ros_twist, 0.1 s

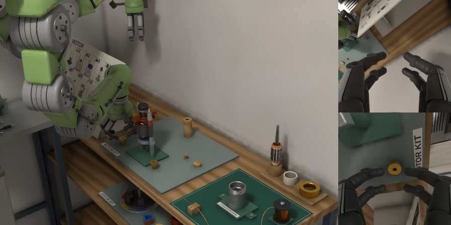R 416 79 36, 3 15 -99, -98 20 0, 34, tips 19 -25 131, 18 25 130, -18 25 131, -18 -25 130. L 607 224 336, 0 -1 -100, 58 81 0, 33, tips 18 25 146, 18 -24 146, -18 -25 147, -18 24 147. Base. Camera -329 -1300 927, 51 73 -46, 81 -59 -5

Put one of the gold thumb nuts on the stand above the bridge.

right_twist: {linear: {x: 0.003, y: 0.001, z: -0.036}, angular: {x: 0.00, y: 0.00, z: 0.00}}
right_gripper: {position: 0.034}
right_thumb: {thumb_x: 0.000, thumb_y: 0.000, thumb_z: 0.000}
right_index: {index_x: 0.000, index_y: 0.000, index_z: 0.000}
right_middle: {middle_x: 0.000, middle_y: 0.000, middle_z: 0.000}
right_ring: {ring_x: 0.000, ring_y: 0.000, ring_z: 0.000}
left_twist: {linear: {x: 0.000, y: 0.000, z: 0.000}, angular: {x: 0.00, y: 0.00, z: 0.00}}
left_gripper: {position: 0.033}
left_thumb: {thumb_x: 0.000, thumb_y: 0.000, thumb_z: 0.000}
left_index: {index_x: 0.000, index_y: 0.000, index_z: 0.000}
left_middle: {middle_x: 0.000, middle_y: 0.000, middle_z: 0.000}
left_ring: {ring_x: 0.000, ring_y: 0.000, ring_z: 0.000}
cmd_vel: {linear: {x: 0.000, y: 0.000}, angular: {z: 0.00}}
